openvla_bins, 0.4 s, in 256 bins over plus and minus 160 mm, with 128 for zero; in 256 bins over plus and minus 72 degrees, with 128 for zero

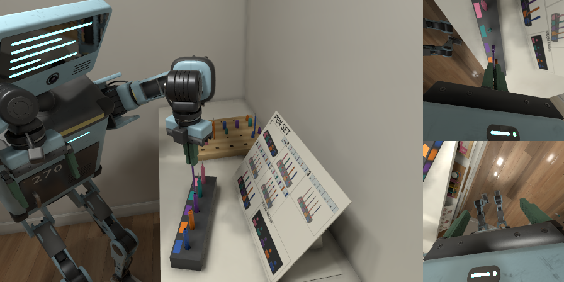R -368 104 648, 4 84 54, -62 45 -65, 110. L -52 50 753, 4 84 54, 84 27 -47, 4. Base. Camera 1489, -4 -84 -54

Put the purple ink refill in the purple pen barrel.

128 128 128 128 128 128 255 128 134 132 128 128 128 0 128 128 128
